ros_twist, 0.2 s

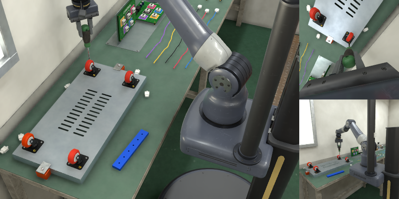R 661 -116 183, 0 0 -100, 65 76 0, 31. Base. Camera -57 944 1049, 27 -66 -70, -92 -39 0

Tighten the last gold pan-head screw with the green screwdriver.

twist: {linear: {x: 0.002, y: -0.002, z: -0.001}, angular: {x: 0.00, y: 0.00, z: 2.16}}
gripper: {position: 0.021}
cmd_vel: {linear: {x: 0.000, y: 0.000}, angular: {z: 0.00}}
